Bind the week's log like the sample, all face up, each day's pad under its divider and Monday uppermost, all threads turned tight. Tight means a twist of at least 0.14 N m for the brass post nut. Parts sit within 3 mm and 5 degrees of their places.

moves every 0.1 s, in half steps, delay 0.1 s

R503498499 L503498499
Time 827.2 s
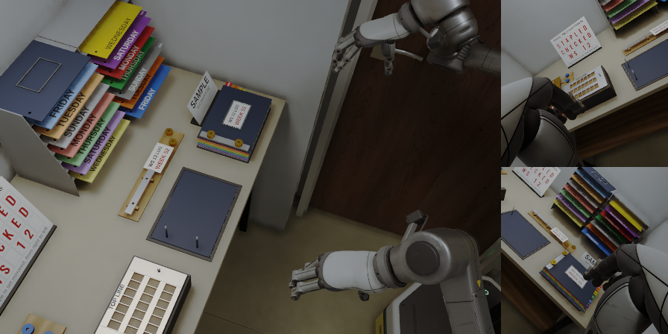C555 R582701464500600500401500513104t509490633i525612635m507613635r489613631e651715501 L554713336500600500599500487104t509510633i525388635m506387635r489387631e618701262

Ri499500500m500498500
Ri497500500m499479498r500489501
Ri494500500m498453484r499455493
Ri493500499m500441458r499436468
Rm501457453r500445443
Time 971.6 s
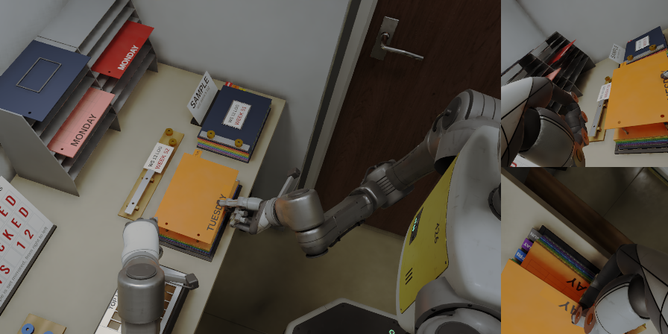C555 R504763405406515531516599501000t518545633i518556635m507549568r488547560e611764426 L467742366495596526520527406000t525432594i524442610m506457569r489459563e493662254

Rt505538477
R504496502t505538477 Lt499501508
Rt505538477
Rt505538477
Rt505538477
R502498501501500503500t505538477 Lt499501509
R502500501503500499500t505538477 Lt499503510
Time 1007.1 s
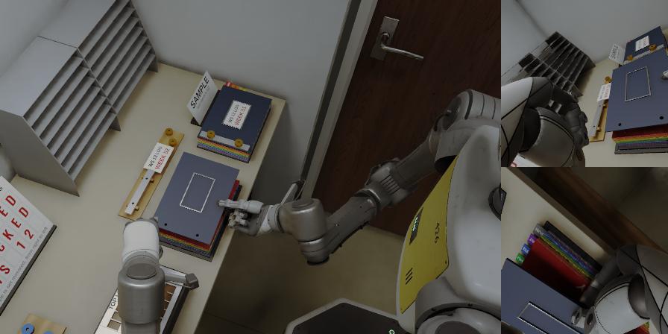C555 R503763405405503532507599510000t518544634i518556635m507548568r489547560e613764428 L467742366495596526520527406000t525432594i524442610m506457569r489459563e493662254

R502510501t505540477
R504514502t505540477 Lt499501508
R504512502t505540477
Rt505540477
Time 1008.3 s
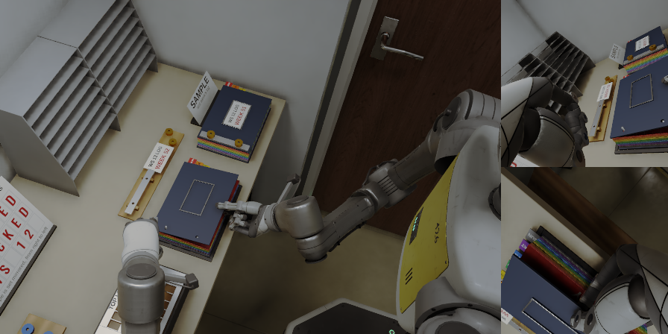C555 R504766405406514531515599503000t517541634i518558636m507548568r489547560e613764427 L467742366495596526520527406000t525432593i524442609m506457569r489459563e492662254

R500494500482502480500i500501499e474502479 Lt499501508
R510496498485502483500t500499499i500503499 Lt499500509
R524498495490500487500t500498500i500504500 Lt499502508
R534492492494500493500t500498500 Lt498505510
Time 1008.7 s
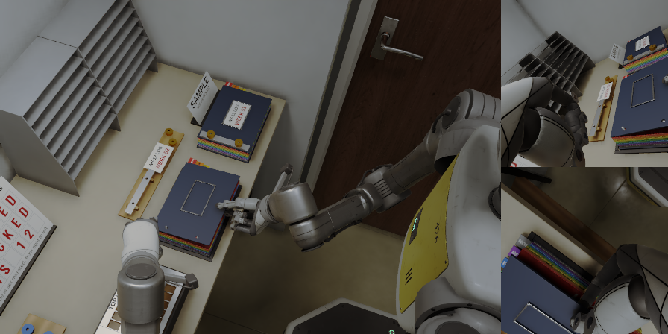C555 R505766404409529530528596492000t517541633i518560635m507548568r489547560e608765423 L467742366495596526520527406000t525432594i524442610m506457569r489459563e493662254

R536480491498500499500t500499500i499502500 Lt499501509
R529468493502500505500i499500500 Lt499502508
R517462496502502510500m500500502r500499503 Lt498504510
R507462499500506511500t500500501m500500505r500499505e495504487 Lt499501508
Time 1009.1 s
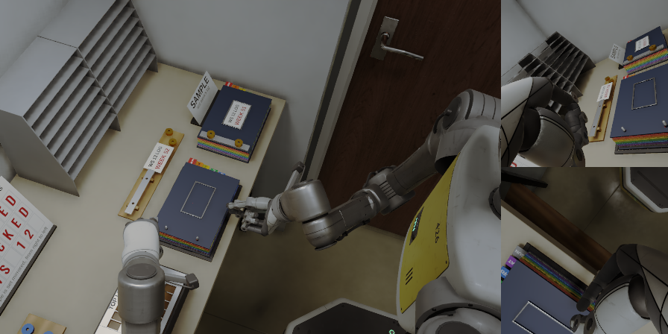C555 R511762402409529529528596491000t517539633i517562635m507548568r489547560e611765422 L467742366495596526520527406000t525432594i524442610m506457569r489459563e493662254

R500468500492512510500m500499504r500499506 Lt499502508
R495470502482522508500m500499508r500499506
R491466505473532508500m500500505r500499505 Lt499502510
R482462512466540510500m500501504r500498504 Lt498504511
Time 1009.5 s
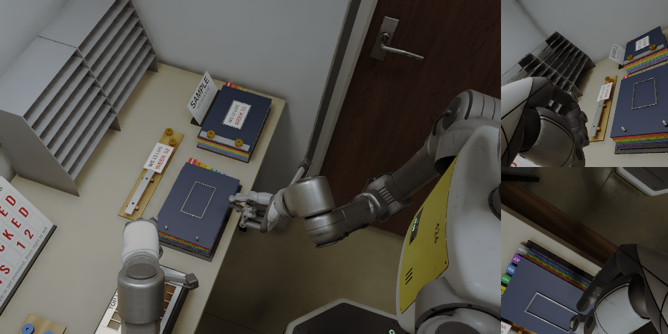C555 R510755403411526537520596480000t517539634i517562635m507547575r489545567e609766417 L467742366495596526520527406000t525433594i524442610m506457569r489459563e493662254

R469462522459548511500m500500502r500499503e441492465
R459466531457552510500t500499500m500500502r500499502e424482501
R449470540455556510500m500500502e417476524
R442478545456558508500m500500502e418470535
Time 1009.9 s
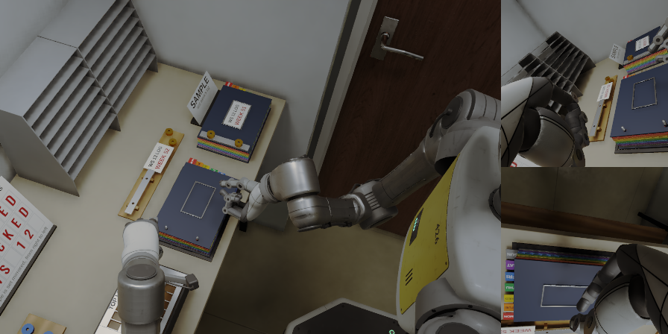C555 R502747410429536560497584446000t517539634i517562635m507548578r489543571e594763412 L467742366495596526520527406000t525433594i524442610m506457569r489459563e492662254

R436482549455560510500e421464550
R435488553455560510500e427460561
R431494558455562510500e434456566
R426500563452564511500e441452569
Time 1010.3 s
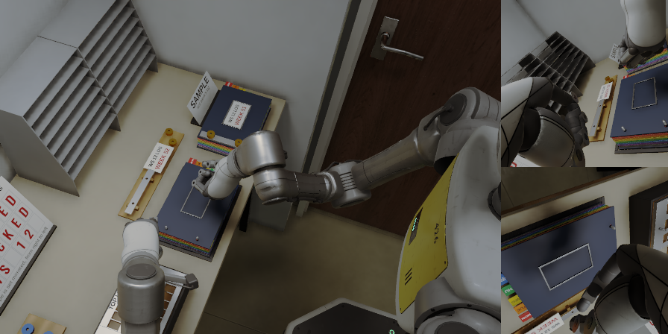C555 R489746421456555572463562431000t517538634i517562635m507547580r489543571e578755423 L467742366495596526520527406000t525433594i524442610m506457569r489459563e493662254

R426506565452566511500e448454557
R430510564452568511500e455460540
R433514563453570513500e462466523
R436520560453572515500e467472512
